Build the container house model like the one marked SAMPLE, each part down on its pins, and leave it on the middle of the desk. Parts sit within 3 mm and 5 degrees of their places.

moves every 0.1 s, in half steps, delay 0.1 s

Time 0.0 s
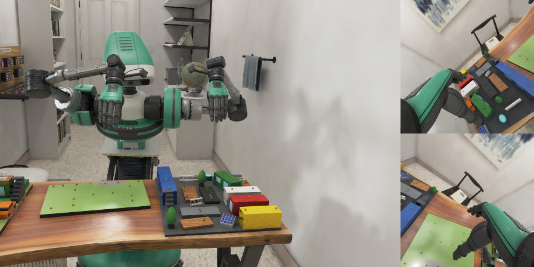C514 R429567554499600500507500400096t515488623i521606624m504606625r487607622l472604602e345542591 L514563589500600500494500600096t515512623i521394624m504394625r487393622l472396602e548571667

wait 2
Ri501500500r500489501l500498501
Ri502500500m501500500r500458494l502476507
Rm502500500r502436467l506446496
Rm502500500r503447447l507438468
Ri501500500r502475452l504460454
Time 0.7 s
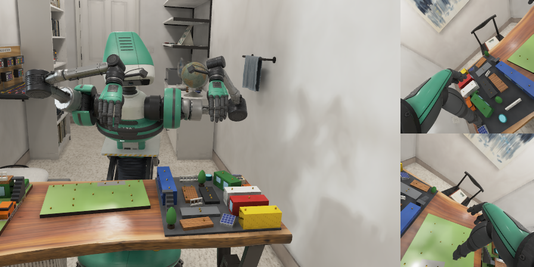C514 R429567554499600500507500400096t515488623i523605624m505606625r488565615l474579609e345542591 L514563589500600500494500600096t515512623i521394624m504394625r487393622l472396602e548571667

hold
Rl501500485
Rr500500498l501500497
R499492501r500500499l501500498 L499494501
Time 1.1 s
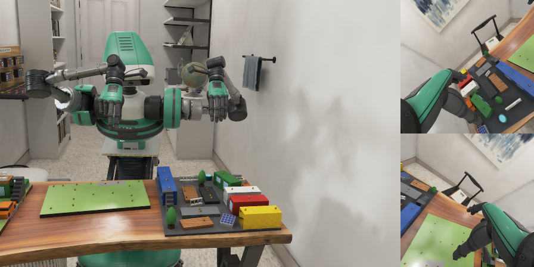C514 R429567554499600500507500400096t515488623i524605624m506606625r490540567l478539564e345542591 L514563589500600500494500600096t515512623i521394624m504394625r487393622l472396602e548571667

R500478503e502486504 L499480504e500484503
R500462506497500500500l500500498e503472508 L500464506497500500500e500468506
R500448506l500500498e503462511 L500450506e500454506
R499452504e503462511 L499452504e499452504
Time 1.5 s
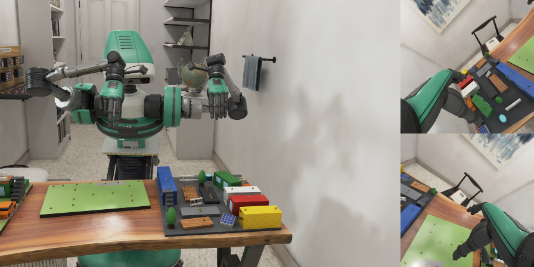C514 R429563554499600499507499400096t515488623i524605624m506606625r490540567l479539562e345539592 L514559589500600499494501600096t515512623i521394624m504394625r487393622l472396602e548567667

R499460501e502462513 L499460501e499454507
R499470499e500466511 L499468499e499458510
R499470499e500466511 L501468499e499460510
R500470500e502466510 L500470500e499460510
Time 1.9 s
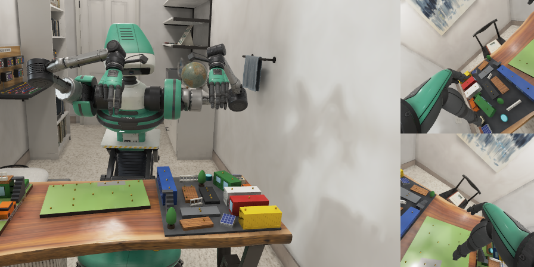C514 R428554555499600498507498400096t515488623i524605624m506606625r490540566l478539560e346531595 L514550590500600499494501600096t515512623i521394624m504394625r487393622l472396602e547558669

R501468501e502466510 L500470500e499460510
R500468500e502466510 L500468500e499458510
R500466500e502464510 L500464500e499456510
R499464499e502462510 L499464499e499454510
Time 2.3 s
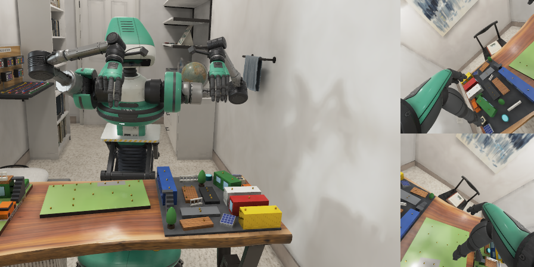C514 R429547555499600498507499400096t515488623i524605624m506606625r490540566l478539560e346524597 L514543590500600499494501600096t515512623i521394624m504394625r487393622l472396602e547549670

R499464499e502462510 L499464499e499452510
R500464497e503460511 L500464500e499450510
R501466499e503460511 L501466499e499450510
R500474497501500499500e500464508 L500474497501500499500e499454513
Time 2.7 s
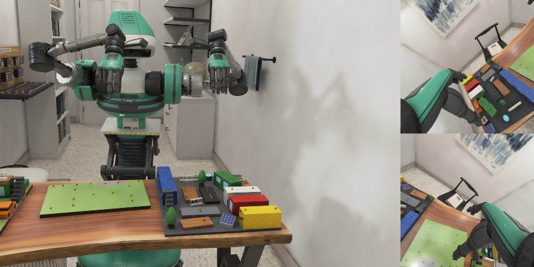C514 R428539554499600499507499400096t515488623i524605624m506606625r490540566l478539560e347516599 L514536590500600499494501600096t515512623i521394624m504394625r487393622l472396602e547539672

R500490497 L500488497503500500500
R498500496
R500506497501500501500
hold
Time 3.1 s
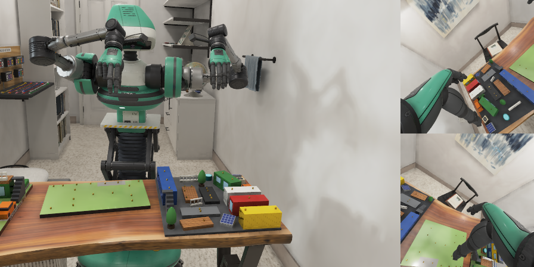C514 R429537554500600499507499400096t515488623i524605624m506606625r490540566l478539560e346511600 L514533589500600500494500600096t515512623i521394624m504394625r487393622l472396602e547533674

L500496500
Rt500501500i500497501m500499500
R497502503500504500500t500506501i500490501m500493500 L497500503
R499510501500510500500t500512501i500485501m500488500 L496506504
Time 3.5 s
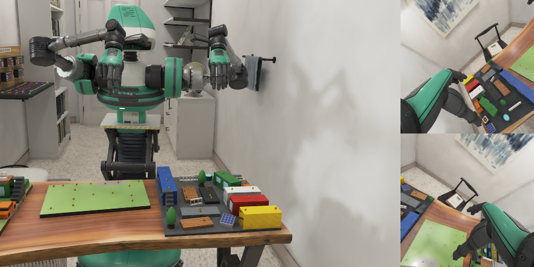C514 R429537554499600500507500400096t515488623i524605624m506606625r490540566l478539560e347511600 L514533589500600500494500600096t515512623i521394624m504394625r487393622l472396602e547533674

R500522500500518500500t500514501i500488500m500488500 L493512507
R501532501500526500500t500513500i500490500m500488500 L490516510
R501542501500532500500t500512500i500496500m500488500 L488520513
R500548500500536500500t500506500i500495500m500494500 L488522516
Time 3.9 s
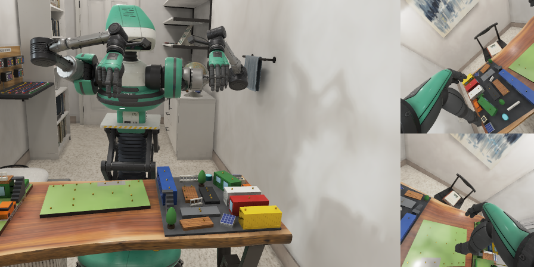C514 R429541554499600500495500400073t515503624i524589625m506593625r490540566l478539560e348512600 L512535590500600500494500600096t515512623i521394624m504394625r487393622l472396602e547535675

R500550500500538500500t500505500i500496500m500495500 L485524516
R500550500500540500500t500505500i500498500r500500499l501500499 L485526516499502501500
R499550501500540500500t500499500m500499500e530504495 L486526515
R500550503500538500500t500504500i500498500m500498500e532496497 L486524515
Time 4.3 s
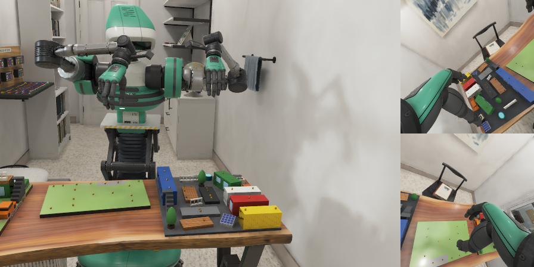C514 R429552554500600500468500405059t515510624i524584626m506585625r490540566l478539560e354514598 L509540593500600500494500600096t515512623i521394624m504394625r487393622l472396602e547538678

R501544501500534500500t501513499i500492500m500493499r500501498l500500498e533490500 L486522515
R500538500500530500500t500501500i500501500m500499500r500500501l500500501e527486503 L488518513
R499534501500526500500t500497500i500501500r500500501l500500501e523492502 L490516510
R499526501500522500500l500500501e520500499 L492512509
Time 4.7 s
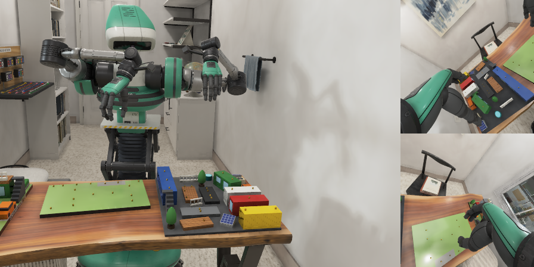C514 R429561554500600500446500416046t516519624i524580626m506580625r490540565l479539559e360513598 L507545596500600499494501600096t515512623i521394624m504394625r487393622l472396602e547542681

R500518500500516500500e514508497 L495510506
R500514500500512500500 L496508504
R500508500
hold
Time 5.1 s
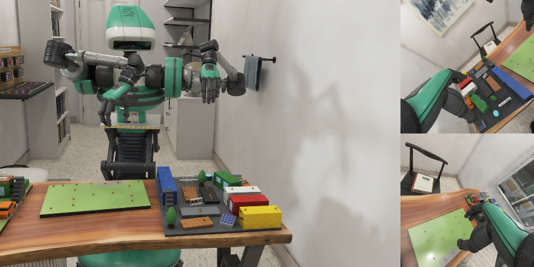C514 R429566554500600499435500424057t515511624i524583626m506583625r490540566l478539560e363514597 L506548597500600499494501600096t515512623i521394624m504394625r487393622l472396602e546543683

R500500500 L499498501
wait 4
B500501500
B502508502
B505520506
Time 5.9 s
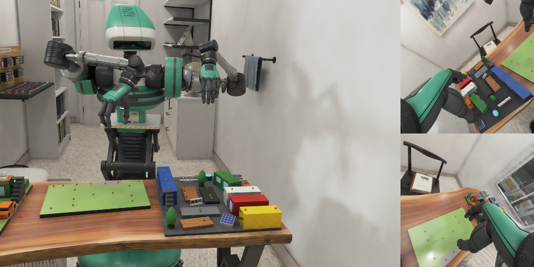C514 R429567554500600500435500424057t515511624i524583626m506583625r490540566l478539560e363514597 L506548598500600499494501600096t515512623i521394624m504394625r487393622l472396602e546543683

B509534509
B512545512
B514553514
B515559516
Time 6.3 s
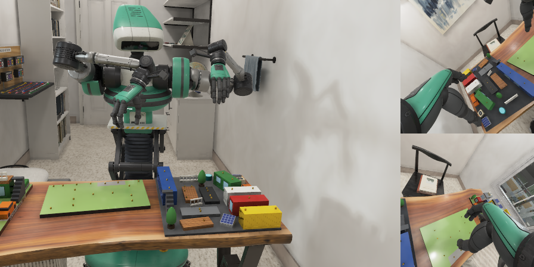C514 R443566552501600499436500423057t515511624i524583626m506583625r490540566l478539560e377514594 L519547598500600499492501600096t515512623i521394624m504394625r487393622l472396602e559543683

B515562517
B515562517
B515559516
B514554514
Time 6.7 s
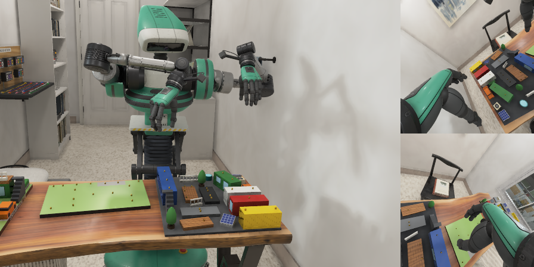C514 R476567549500600500440500420057t515511624i524583626m506583625r490540566l478539560e408514588 L550548598500600499487500599096t515512623i521394624m504394625r487393622l472396602e584543686

B512546512
B509536510
B506523507
B503510503
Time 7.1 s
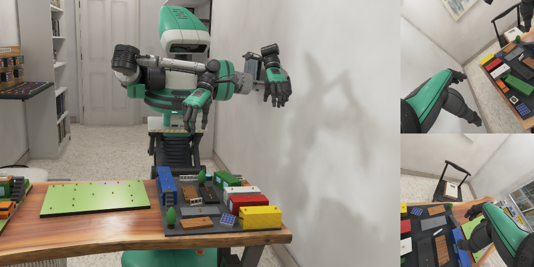C514 R502567547499600500443499418057t515511624i524583626m506583625r490540566l478539560e431514584 L574548599499600500484500599096t515512623i521394624m504394625r487393622l472396602e604543688

hold
hold
hold
hold
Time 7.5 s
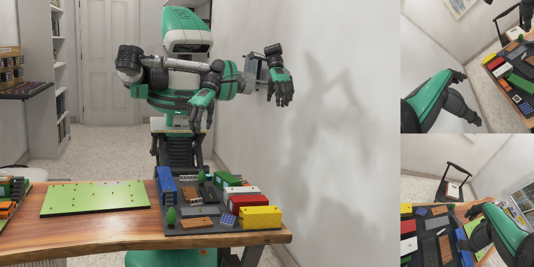C514 R504566547500600500444500417057t515511624i524583626m506583625r490540566l478539560e434514583 L575548600500600499483501599096t515512623i521394624m504394625r487393622l472396602e607543689

hold
hold
R501504501503500497500
R507510507508502488500
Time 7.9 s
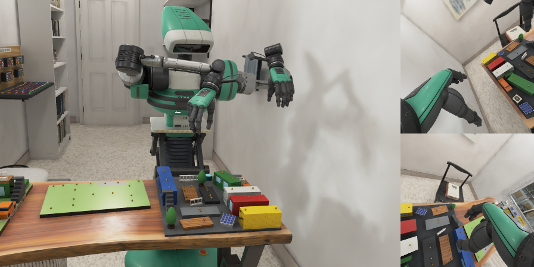C514 R505567547500600500444500417057t515511624i524583626m506583625r490540566l478539560e434514583 L576548600500600499483500599096t515512623i521394624m504394625r487393622l472396602e607543689

R517518514513506480500e490510496
R529524519520508472500e490510496
R539528526527510465500e487518493
R548526531534516455500e484526491
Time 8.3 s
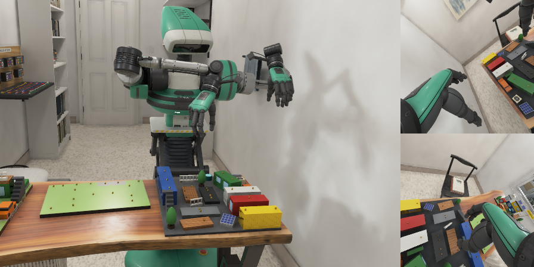C514 R509570550513599509442514420057t515511624i524583626m506583625r490540566l478539560e433516582 L576548600500600499483501599096t515512623i521394624m504394625r487393622l472396602e607543689

R555522535541522448500e478528491
R564510537547528440500e473534491
R571494539556536434500e470538491
R573474530563546430500e467544491
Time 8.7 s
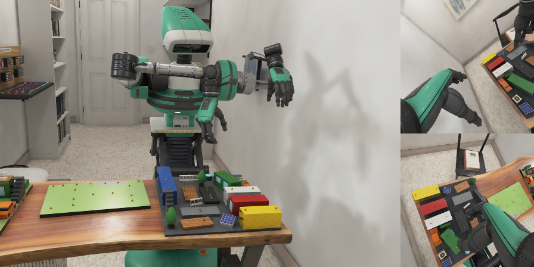C514 R522574558549582530444556439057t515511624i524583626m506583625r490540566l478539560e429522581 L576548600500600499483501599096t515512623i521394624m504394625r487393622l472396602e607543689

R573456516571554427500e463550493
R565434495581562425500e460552496
R550414464589570425500e458554499
R527404430596578426500e455556502
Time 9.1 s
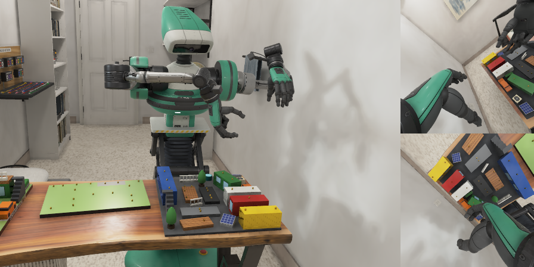C514 R539564562591528530472596495057t515511624i524583626m506583625r490540566l478539560e423531579 L576548600500600499483501599096t515512623i521394624m504394625r487393622l472396602e607543689

R501406394605582428500e455558504
R481414370608582431500e463554507
R477432366605576437500e476544508
R480450378601570441500e496536504
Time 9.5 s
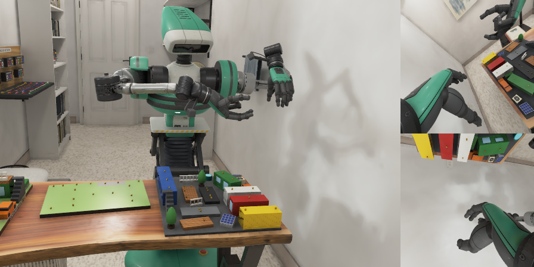C514 R541543541593476473535572560057t515511624i524583626m506583625r490540566l478539560e414542580 L576548600500600499483501599096t515512623i521394624m504394625r487393622l472396602e607543689

R479472388600566446500e506532503
R471492393603562445500
R458514398601562444500
R450532407599560444500
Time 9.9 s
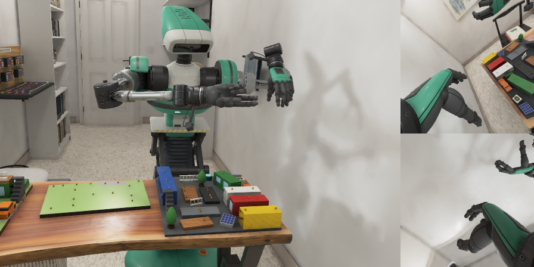C514 R535536514558487420581500558057t515511624i524583626m506583625r490540566l478539560e415548581 L576548600500600499483501599096t515512623i521394624m504394625r487393622l472396602e607543689

R449540423594558446500e516520501
R454538438586556449500e521510498
R463532457578556452500e527502498
R467536474573554456500e530500498
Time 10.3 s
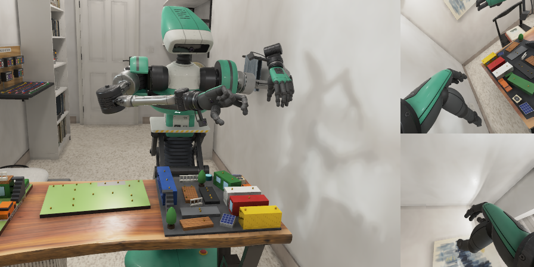C514 R524545497524533409583445502057t515511624i524583626m506583625r490540566l478539560e418551581 L576548600500600499483500599096t515512623i521394624m504394625r487393622l472396602e607543689

R467538488569552461500e530498498
R465546497564550467500e527498498
R462546500561546475500
R455544502562542487500
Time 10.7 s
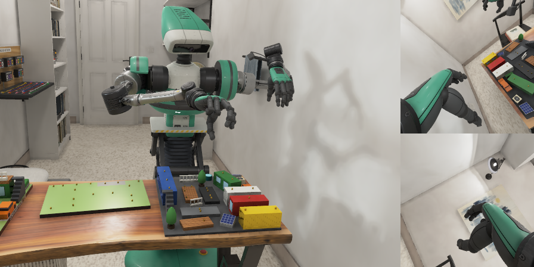C514 R516555494509570429555438445057t515511624i524583626m506583625r490540566l478539560e423552580 L576548600500600499483501599096t515512623i521394624m504394625r487393622l472396602e607543689

R455542510561532496500
R461536518557522501500
R470530527552514500500
R477526531545508498500
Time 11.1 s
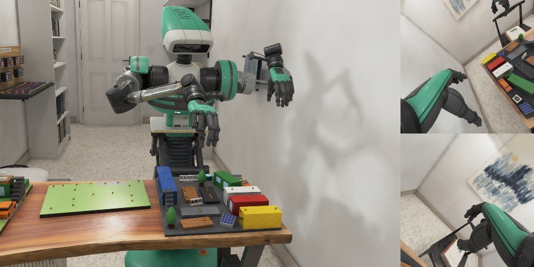C514 R507565496500593464535466412057t515511624i524583626m506583625r490540566l478539560e428550580 L576548600500600499483501599096t515512623i521394624m504394625r487393622l472396602e607543689

R485520530538504500500
R491514527533502500500
R495508523524502501500
R496504516516500501500
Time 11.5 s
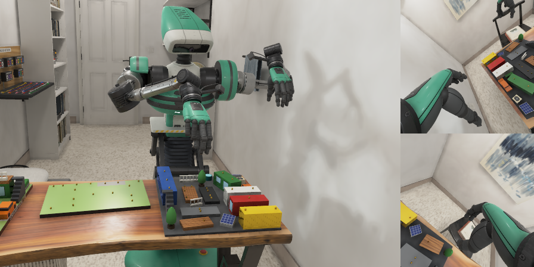C514 R503570503500600493531493405057t515511624i524583626m506583625r490540566l478539560e430548580 L576548600500600499483501599096t515512623i521394624m504394625r487393622l472396602e607543689

R497500509508500500500
hold
hold
hold
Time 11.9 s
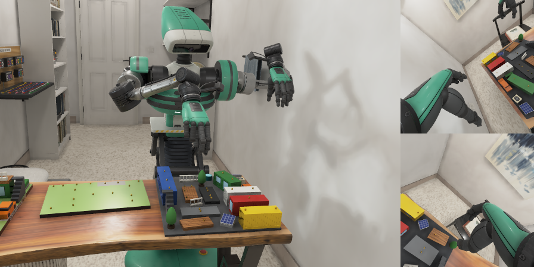C514 R503571506500600500530500405057t515511624i524583626m506583625r490540566l478539560e431548580 L576548600500600499483501599096t515512623i521394624m504394625r487393622l472396602e607543689

hold
hold
R499498501
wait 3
R500514500
R500530500
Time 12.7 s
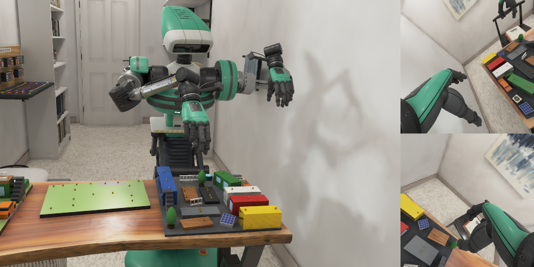C514 R503570506500600500530500405057t515511624i524583626m506583625r490540566l478539560e431548580 L576548600500600499483501599096t515512623i521394624m504394625r487393622l472396602e607543689

R499552501
R497568500
R499588499
R500600500
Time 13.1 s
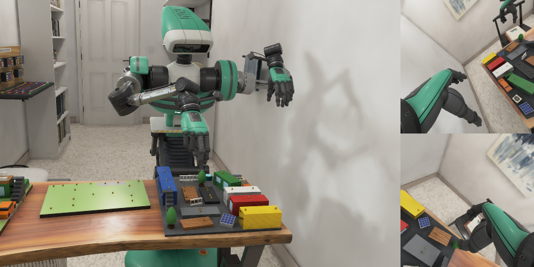C514 R502580506500600500530500405057t515511624i524583626m506583625r490540566l478539560e429553580 L576548600500600499483501599096t515512623i521394624m504394625r487393622l472396602e607543689

R499608501
R499606501e496540513
R499602501e499534513
R497596500
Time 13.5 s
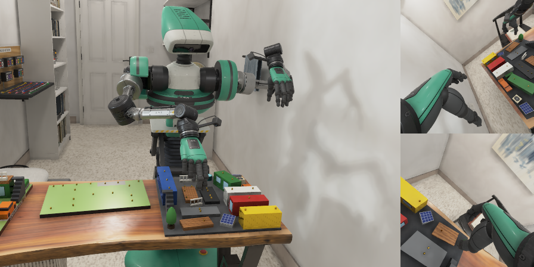C514 R503602506500600501531500405057t515511624i524583626m506583625r490540566l478539560e429562583 L576548600500600499483501599096t515512623i521394624m504394625r487393622l472396602e607543689

R499586501
R500574500
R501560501
R501548501
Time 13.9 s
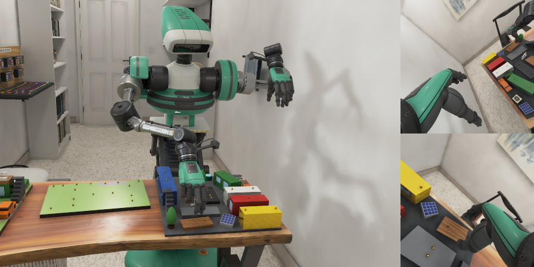C514 R502620506500600501531500405057t515511624i524583626m506583625r490540566l478539560e430569586 L576548600500600499483501599096t515512623i521394624m504394625r487393622l472396602e607543689

R499534501
R500520500
R500510500
hold
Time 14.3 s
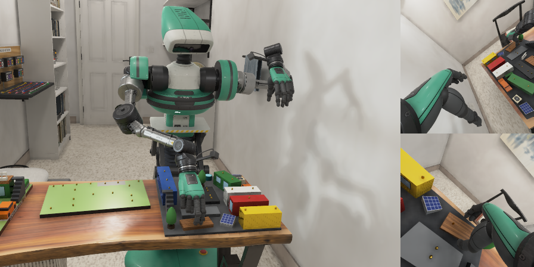C514 R502628506500600500531500405057t515511624i524583626m506583625r490540566l478539560e432571587 L576548600500600499483501599096t515512623i521394624m504394625r487393622l472396602e607543689

hold
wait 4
R503500500499500499500
R506502500499498499500
R506502500499498499500
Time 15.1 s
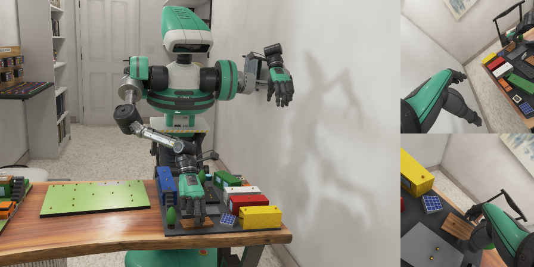C514 R503629506501600500531500405057t515511624i524583626m506583625r490540566l478539560e432571587 L576548600500600499483501599096t515512623i521394624m504394625r487393622l472396602e607543689

R504502498
R503506500
R500510500
R499514501
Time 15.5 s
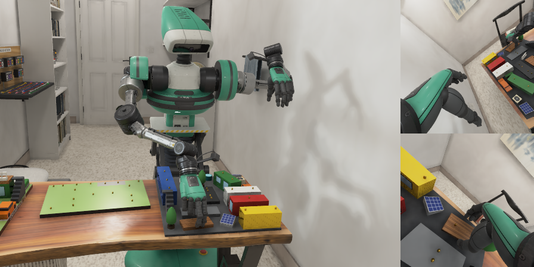C514 R504630506501600499531499405057t515511624i524583626m506583625r490540566l478539560e433572588 L576548600500600499483501599096t515512623i521394624m504394625r487393622l472396602e607543689

R500514500
R500512500
R500508500
R500504500
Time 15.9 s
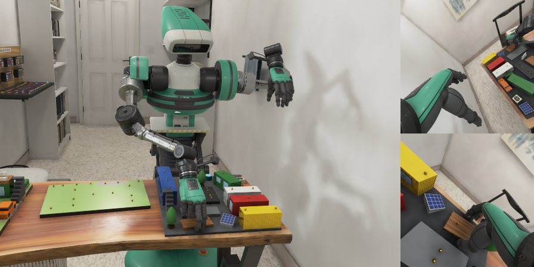C514 R504633506501600499531499405057t515511624i524583626m506583625r490540566l478539560e434573588 L576548600500600499483501599096t515512623i521394624m504394625r487393622l472396602e607543689

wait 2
Rt500504500i500498500m500497500
Rt500506500i500495500m500495500
hold
Rt500505500i500495500m500495500
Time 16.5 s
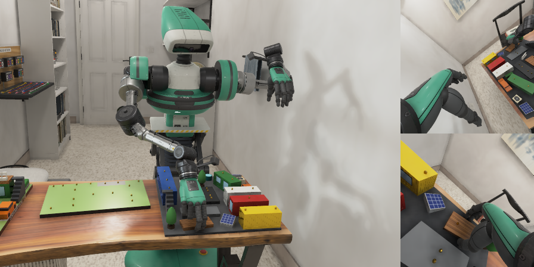C514 R504633506501600499531499405052t515514624i524581626m506581625r490540566l478539560e434573588 L576548600500600499483501599096t515512623i521394624m504394625r487393622l472396602e607543689

Rt500499500i500495500m500495500
Rt500502500i500499500m500499500
Rt500509499i500497499m500497499r500500498l501500498
Rt501516498i500496499m500496499r500500497
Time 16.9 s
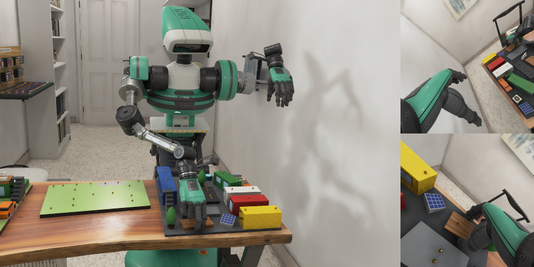C514 R504633506501600499531499405048t515514624i524577626m506577626r490540566l478539560e434573588 L576548600500600499483501599096t515512623i521394624m504394625r487393622l472396602e607543689

R500498500t501516498i499494499m500494498l501500497
R500484500i499492499m500492498r500500497
R499466501500498500500r500500497l501500497
R494442503500494500500
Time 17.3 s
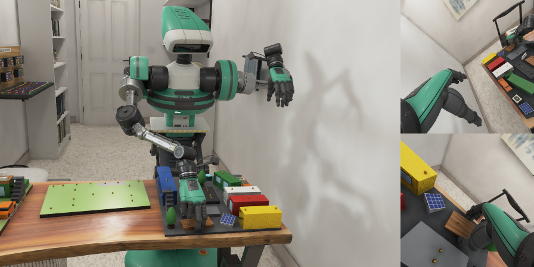C514 R504632506501600499531499405045t515517624i523578625m506578625r490540563l479539557e434572588 L576548600500600499483500599096t515512623i521394624m504394625r487393622l472396602e607543689

R489424506500488500500t501515497r500500497l500500498e458476486
R478412512501476499500l500500498
R467414518501466499500
R461436521501462499500r500501497l500501498
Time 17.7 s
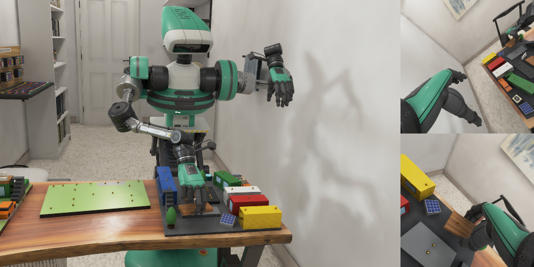C514 R501618507501600499540499408045t515517624i523577625m506577625r490540560l479539554e426568586 L576548600500600499483500599096t515512623i521394624m504394625r487393622l472396602e607543689

R460464520500460500500
R460486523501458501500
R460494523503460500500r500501499l500501499
R460500523501460499500
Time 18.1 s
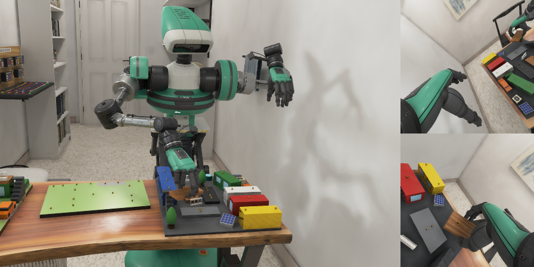C514 R493609511501600499564499423045t515517624i523577625m506577625r490541557l478540552e413567586 L576548600500600499483501599096t515512623i521394624m504394625r487393622l472396602e607543689

R460500520501460499500
R460500520501460499500r499501499l500501499
R461500521501460499500
R460502523501458501500
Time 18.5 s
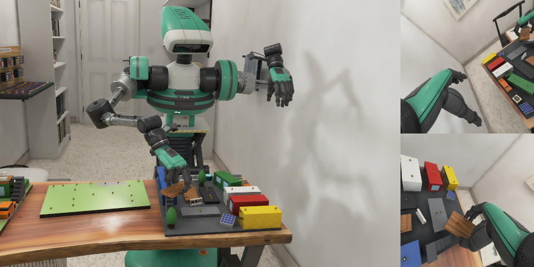C514 R485609516502600500583499444045t515517624i523577625m506577625r490541557l478541551e405567589 L576548600500600499483501599096t515512623i521394624m504394625r487393622l472396602e607543689

R461500521501458501500
R461500521500460500500
R460502523501460499500
R458502521501460499500e485492502
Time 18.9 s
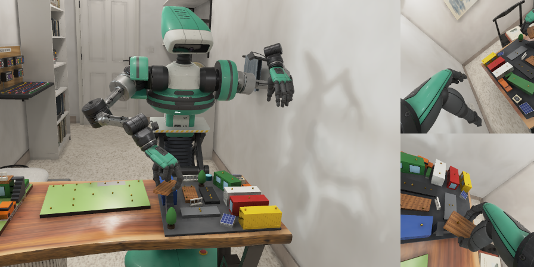C514 R477609520501600500596499471045t515517624i523577625m506577625r490542556l478542551e401567590 L576548600500600499483501599096t515512623i521394624m504394625r487393622l472396602e607543689

R458502521501460501500
R461502521501460501500
R461504521500460500500
R461504521501460499500
